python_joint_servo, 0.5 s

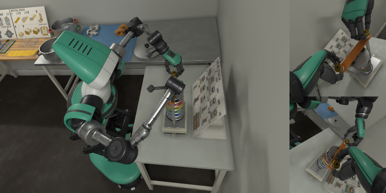R joints 116 34 -74 87 123 -85 -39, 496 -27 328, 0 -1 -100, -16 99 -1, 32, tips 15 23 124, 24 70 125, 6 71 125, -9 40 65, -21 39 59. L joints 137 60 -92 119 94 -77 42, 487 144 324, -1 -1 -100, -94 34 1, 32, tips 15 -24 124, 24 -70 125, 6 -71 125, -10 -40 66, -22 -39 59. Torso joints 145. Base. Camera 593 -654 1113, -23 60 -76, 97 17 -16
right.servo_j([2.033, 0.587, -1.285, 1.511, 2.146, -1.485, -0.680])
right.gripper.move(0.032)
right.move_thumb(0.015, 0.023, 0.124)
right.move_index(0.024, 0.070, 0.125)
right.move_middle(0.006, 0.071, 0.125)
right.move_ring(-0.009, 0.040, 0.065)
right.move_little(-0.021, 0.039, 0.059)
left.servo_j([2.399, 1.053, -1.600, 2.079, 1.637, -1.344, 0.740])
left.gripper.move(0.032)
left.move_thumb(0.015, -0.024, 0.124)
left.move_index(0.024, -0.070, 0.125)
left.move_middle(0.006, -0.071, 0.125)
left.move_ring(-0.010, -0.040, 0.066)
left.move_little(-0.022, -0.039, 0.059)
torso.move(0.145)
base.move(0.000, 0.000, 0.000)

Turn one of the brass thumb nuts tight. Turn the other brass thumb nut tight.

right.servo_j([2.017, 0.481, -1.262, 1.351, 2.230, -1.661, -0.975])
right.gripper.move(0.024)
right.move_thumb(0.015, 0.027, 0.124)
right.move_index(0.023, 0.067, 0.125)
right.move_middle(0.006, 0.065, 0.125)
right.move_ring(-0.009, 0.041, 0.066)
right.move_little(-0.021, 0.039, 0.060)
left.servo_j([2.455, 0.977, -1.635, 2.103, 1.529, -1.482, 1.103])
left.gripper.move(0.023)
left.move_thumb(0.015, -0.027, 0.124)
left.move_index(0.024, -0.066, 0.125)
left.move_middle(0.006, -0.066, 0.125)
left.move_ring(-0.010, -0.040, 0.067)
left.move_little(-0.022, -0.039, 0.060)
torso.move(0.144)
